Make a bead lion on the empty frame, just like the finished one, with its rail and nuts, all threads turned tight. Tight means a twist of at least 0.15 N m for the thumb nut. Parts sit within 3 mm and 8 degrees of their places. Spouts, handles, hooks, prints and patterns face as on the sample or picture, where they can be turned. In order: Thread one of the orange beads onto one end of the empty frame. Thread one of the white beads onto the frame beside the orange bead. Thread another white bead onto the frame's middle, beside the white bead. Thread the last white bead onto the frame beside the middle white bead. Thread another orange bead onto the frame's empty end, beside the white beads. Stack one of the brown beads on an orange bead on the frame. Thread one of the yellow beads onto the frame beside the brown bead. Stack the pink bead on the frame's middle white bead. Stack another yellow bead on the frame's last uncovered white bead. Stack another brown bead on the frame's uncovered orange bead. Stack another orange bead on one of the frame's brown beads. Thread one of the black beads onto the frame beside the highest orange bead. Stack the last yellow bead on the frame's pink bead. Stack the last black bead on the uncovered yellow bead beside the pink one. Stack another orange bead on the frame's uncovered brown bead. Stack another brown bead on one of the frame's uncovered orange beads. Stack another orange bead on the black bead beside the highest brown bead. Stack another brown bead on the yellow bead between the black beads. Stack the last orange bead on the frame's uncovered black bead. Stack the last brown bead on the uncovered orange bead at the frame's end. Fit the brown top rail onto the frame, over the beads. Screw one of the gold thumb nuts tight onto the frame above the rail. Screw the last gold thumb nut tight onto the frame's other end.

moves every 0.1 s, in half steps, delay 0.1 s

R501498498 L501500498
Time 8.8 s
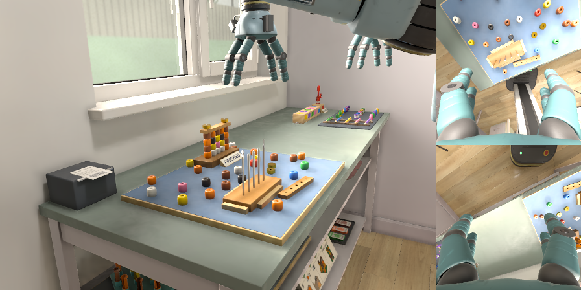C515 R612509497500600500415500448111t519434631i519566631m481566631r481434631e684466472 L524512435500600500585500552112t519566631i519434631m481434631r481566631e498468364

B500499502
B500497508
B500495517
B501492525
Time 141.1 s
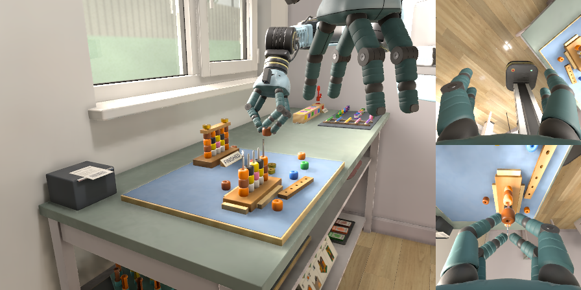C515 R529540443476589460586500448017t519483631i519517631m481509628r481491628e577484532 L542512347500600500477500597112t519566631i519434631m481434631r481566631e603468301

R493498487
R497500495
hold
R502500500500500502500
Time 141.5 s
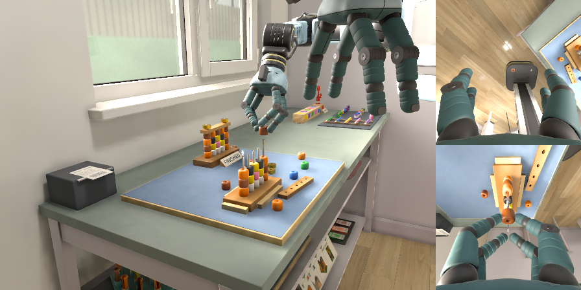C515 R528540441476588460585500447017t519483631i519517631m481509628r481491628e575484531 L543512347500600500477500597112t519566631i519434631m481434631r481566631e603468301

hold
hold
hold
R502508501
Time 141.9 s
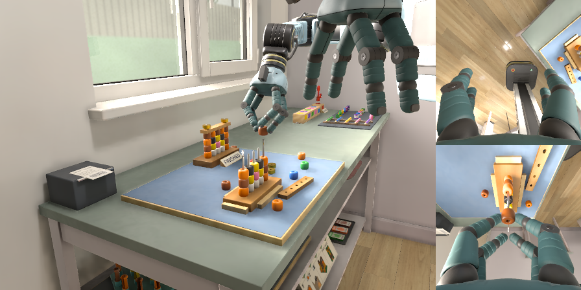C515 R528540441475588460585500447017t519483631i519517631m481509628r481491628e575484531 L543512347500600500476500597112t519566631i519434631m481434631r481566631e603468301

R502516501
R502526501
R502530500
R504542499
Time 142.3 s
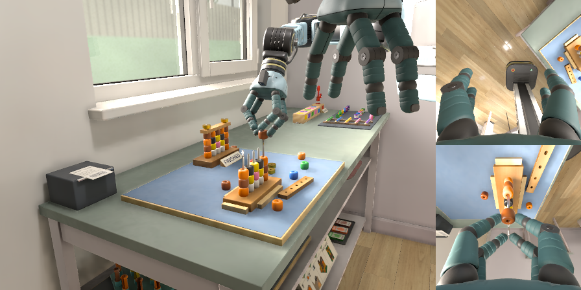C515 R528544441475588460585500447017t519483631i519517631m481509628r481491628e574485531 L543512347500600500476500597112t519566631i519434631m481434631r481566631e603468301

R502552500t500504499i500493498
R502550500t500501499i500498499
R502540501t500499500i500501500m500501500r500499500
R502522501t500497500i500503500m500503500r500497500
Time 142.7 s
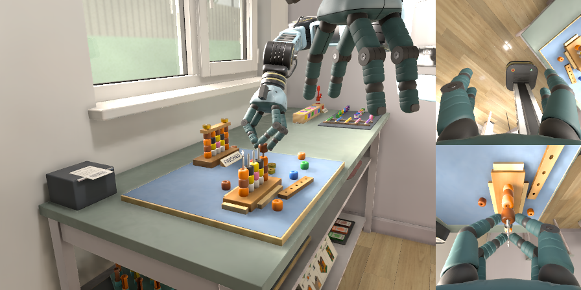C515 R528552441475588460585500447019t519482631i519518631m481509628r481491628e573486530 L542512347500600500477500597112t519566631i519434631m481434631r481566631e603468301

Rt500495500i500505500m500506500r500494500
R502502500t500492500i500508500m500512502r500488502
Rt500494500i500506500m500512502r500488502
Rt500497500m500510502r500490502
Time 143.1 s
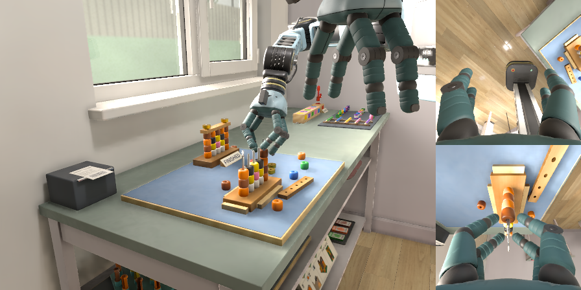C515 R528553441475588460585500447033t519475631i519524632m481518630r481482630e573486530 L543512347500600500476500597112t519566631i519434631m481434631r481566631e603468301

hold
R505488503
R510472508500496500500m500502501r500498501
R524470529500488500500
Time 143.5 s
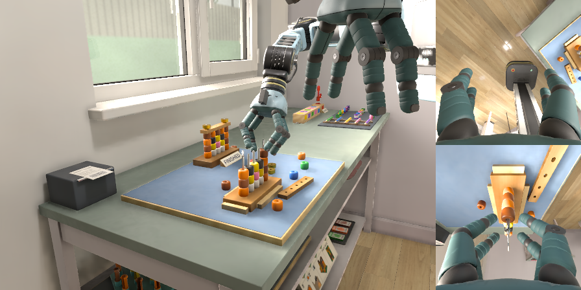C515 R528553441475588460585500447034t519475631i519526632m481524631r481476630e573486530 L542512347500600500476500597112t519566631i519434631m481434631r481566631e603468301

R544486559500476500500
R562510583500466500500i500499500
R571526596500460500500
R575534601500458500500e639538527
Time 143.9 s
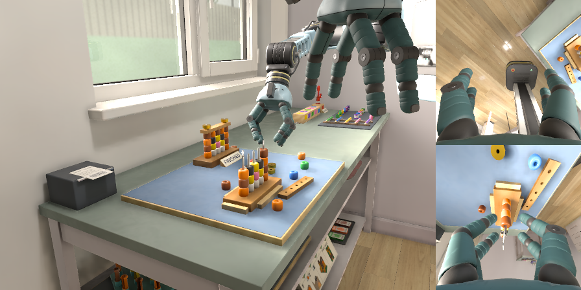C515 R535551451481588457592501460034t519475631i519525632m481525631r481475631e585489536 L543512347500600500476500597112t519566631i519434631m481434631r481566631e603468301

R577536600500456498500e636534516
R574536599500456498500e625528504
R576536599501458498500e614520494
R577536600502458500500
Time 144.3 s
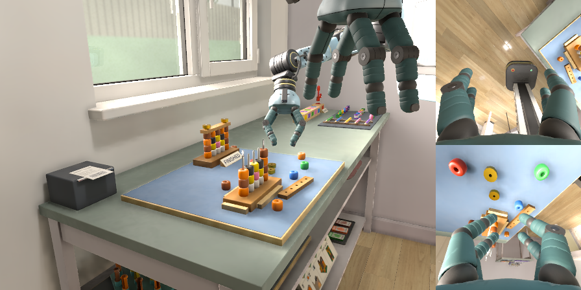C515 R549558470493588453599500487034t519475631i519525631m481525631r481475631e614496540 L543512347500600500476500597112t519566631i519434631m481434631r481566631e602468301

R577536600502458500500
R572534598502460500500
R565532589502462500500
R553526573502468500500e540498488
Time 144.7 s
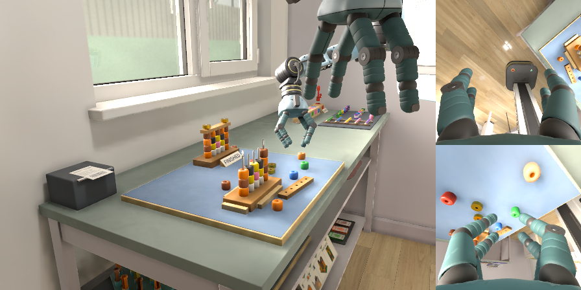C515 R559563485503588453600501507034t519475631i519525631m481525631r481475631e626496538 L543512347500600500476500597112t519566631i519434631m481434631r481566631e602468301

R540520554501476498500
R528514538501484498500
R518508522
R512504514500494500500
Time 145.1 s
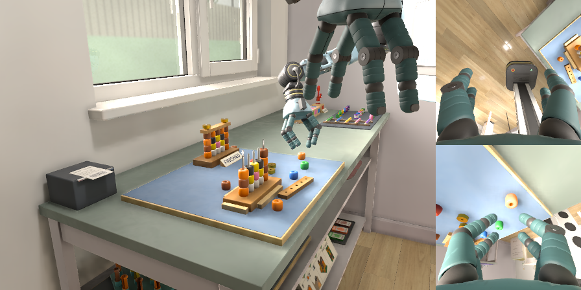C515 R566566494510588454598500521034t519475631i519525631m481525631r481475631e632496536 L543512348500600500476500597112t519566631i519434631m481434631r481566631e602468301

hold
hold
hold
hold
R502510500
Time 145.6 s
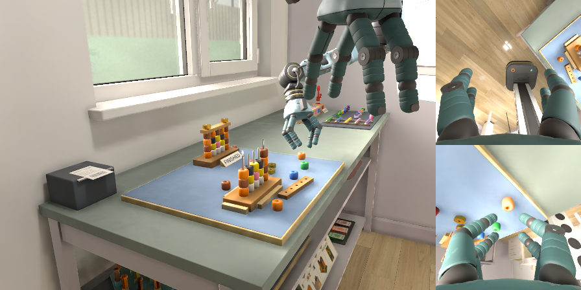C515 R567567496511588454597500523034t519475631i519525631m481525631r481475631e633495536 L543512348500600500477500597112t519566631i519434631m481434631r481566631e602468301

R502522500502502500500
R502532500
R502534501t500506500i500494500m500494500r500505500
R502526501t500510500
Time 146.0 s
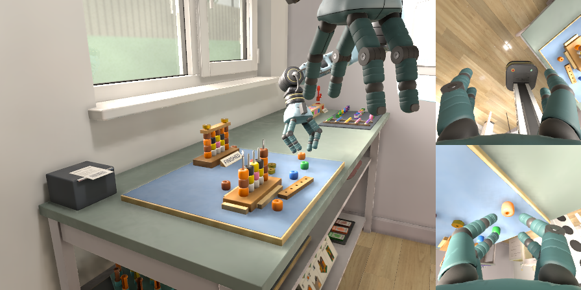C515 R567571496511588454598500522032t519476631i519524631m481524631r481476631e631495537 L543512348500600500476500597112t519566631i519434631m481434631r481566631e602468301

R502518500t500505500i500494500m500494500r500506500
Rt500505500i500494500m500494500r500506500e498510499
Rt500501500i500497499m500498499r500502499
Rt500505499i500493498m500494498r500506498
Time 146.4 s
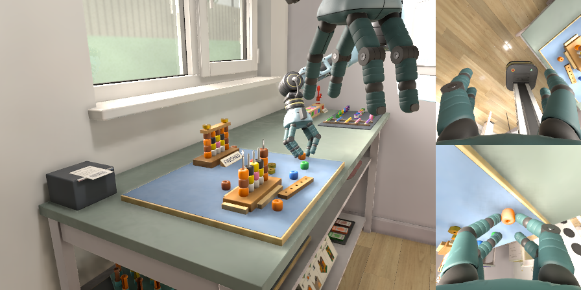C515 R567574496511588454598500522019t519483631i519518632m481517631r481482631e630496537 L543512348500600500476500597112t519566631i519434631m481434631r481566631e602468301

Rt500506498i500491496m500493497r500507497
Ri500491497m500493498r500507498
Rt500506498
R499488496
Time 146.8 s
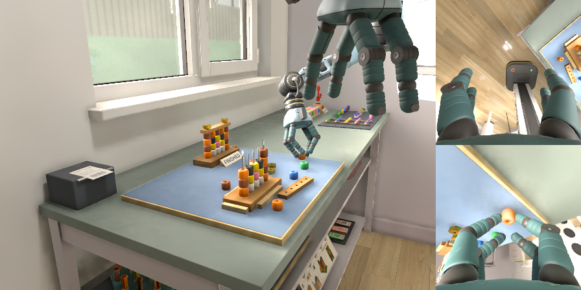C515 R567574496511588454598500522017t519484631i519517631m481511629r481488629e630496537 L543512347500600500476500597112t519566631i519434631m481434631r481566631e602468301

R495470489500502500500
R482452469500510500500
R463442443500520500500
R447438420500530500500
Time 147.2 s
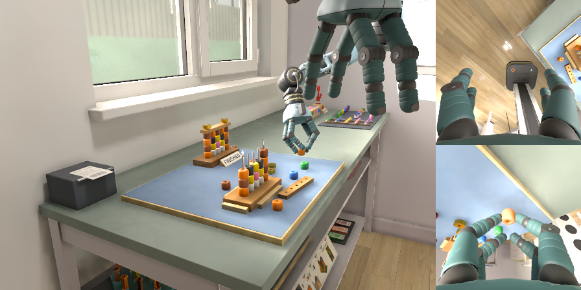C515 R564567491508589454599499517017t519484631i519517631m481510629r481490629e629495537 L543512348500600500476500597112t519566631i519434631m481434631r481566631e602468301

R438440408498534500500e446506514
R435442405498536500500e434506514
R433444403499536502500e417502513
R434444401499538502500e406492511
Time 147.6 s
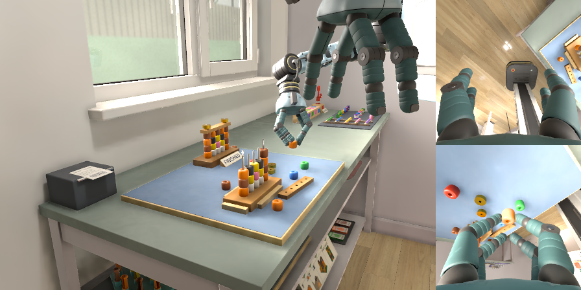C515 R554558478500589454600499500017t519484631i519517631m481510629r481490629e622496539 L542512347500600500477500597112t519566631i519434631m481434631r481566631e602468301

R434442401498538500500e392484506
R432442401498538500500e382480498
R432442401498536500500
R432442401499536502500
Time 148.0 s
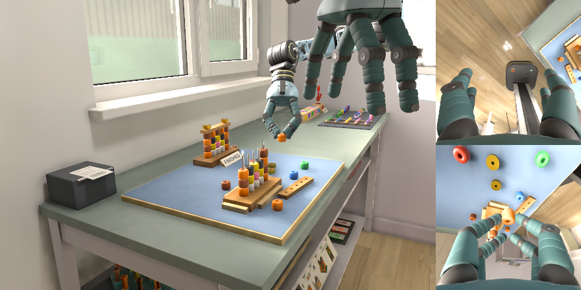C515 R541548459489589455597499475017t519484631i519517631m481510629r481490629e599493540 L543512347500600500477500597112t519566631i519434631m481434631r481566631e602468301

R432442401499538502500
R437452402499536502500
R440470410499534502500
R451490426499528502500
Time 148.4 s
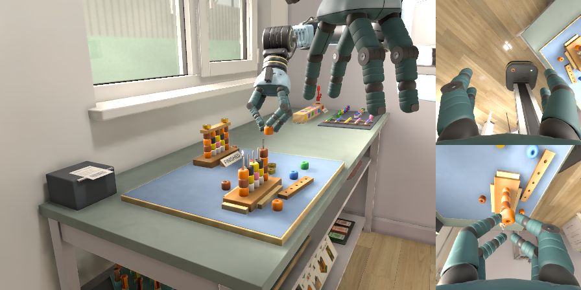C515 R530540443480589459590500456017t519484631i519517631m481510629r481490629e577485533 L543512347500600500477500597112t519566631i519434631m481434631r481566631e602468301

R465510449498520500500
R478520470498512500500
R490520486
R496512493
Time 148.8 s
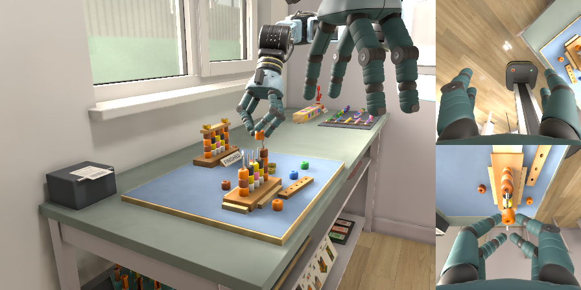C515 R524542436476589460585499447017t519484631i519517631m481510629r481490629e568482527 L543512347500600500477500597112t519566631i519434631m481434631r481566631e603468301

R500506498500502502500
hold
hold
hold
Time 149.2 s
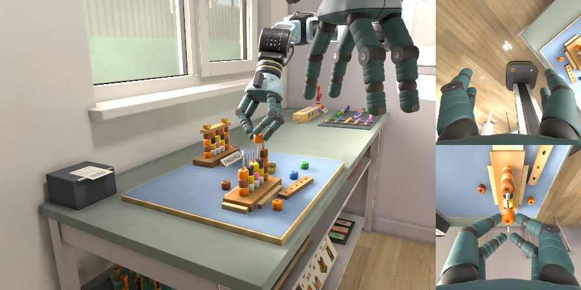C515 R524543435475588461585500447017t519484631i519517631m481510629r481490629e568483526 L543512347500600500476500597112t519566631i519434631m481434631r481566631e603468301

R502508501
R502516501
R502522501
R502526501
R502530501
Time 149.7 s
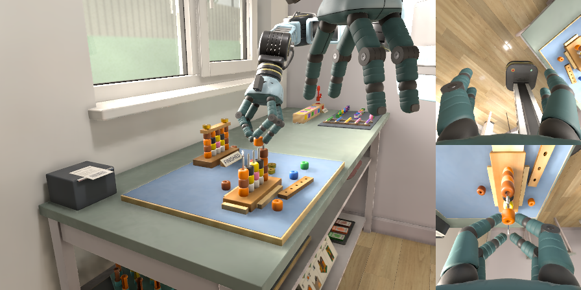C515 R524546435475588461585500447017t519484631i519517631m481510629r481490629e568484526 L543512347500600500476500597112t519566631i519434631m481434631r481566631e603468301

R502534500t500504499i500494498
R502534500t500501500i500498500
R502530501t500499500i500501500m500501500r500499500
R502518501t500497500i500503500m500504500r500497500
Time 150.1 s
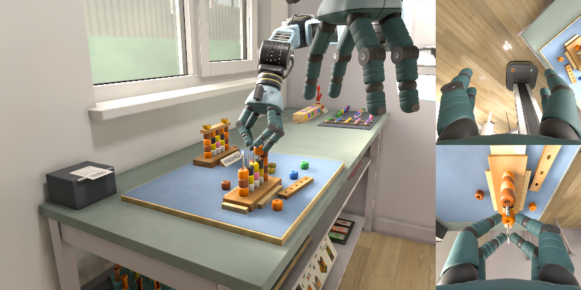C515 R524552435475588461585500447018t519483631i519518631m481510629r481490629e567485526 L543512347500600500477500597112t519566631i519434631m481434631r481566631e603468301

Rt500495500i500505500m500506501r500494501
Rt500492500i500508500m500511502r500489502
Rt500494500i500505500m500511502r500489502
Rt500497500
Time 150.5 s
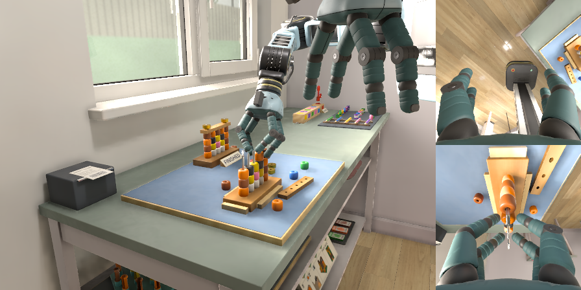C515 R524553436475588461585500447030t519477631i519523631m481517630r481483630e567485526 L543512347500600500477500597112t519566631i519434631m481434631r481566631e603468301

Rm500506501r500495501
R500488500r500497501
R498470500502502500500
R490458500505510495500
